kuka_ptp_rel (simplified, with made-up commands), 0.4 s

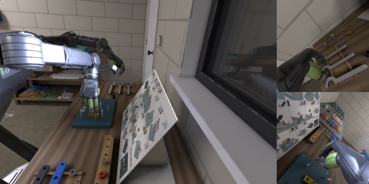R joints 102 14 -111 87 -93 107 -26, 492 -124 104, 0 0 -100, 8 -100 0, 3, tips 15 38 124, 23 54 125, 7 57 126, -10 43 56, -22 42 51. L joints 90 64 -90 97 68 -60 39, 559 344 124, 0 0 -100, -100 -1 0, 26, tips 15 -26 124, 24 -67 126, 6 -68 126, -10 -40 66, -21 -39 60. Torso joints 423. Base. Camera 638 -717 478, 7 90 -43, 100 -5 6

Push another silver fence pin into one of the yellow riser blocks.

R: PTP_REL {A1 -0.56, A2 -9.70, A3 -0.93, A4 -7.45, A5 5.64, A6 -0.32, A7 5.49}
R: GRIP(0.0)
R: SET_thumb({thumb_x 0.8, thumb_y 2.1, thumb_z -1.0})
R: SET_middle({middle_x 0.0, middle_y -1.5, middle_z -1.6})
L: PTP_REL {A1 0.22, A2 -0.11, A3 0.05, A4 0.17, A5 -0.04, A6 -0.36, A7 0.18}
L: GRIP(26.2)
SET_torso({t1 -1.3})
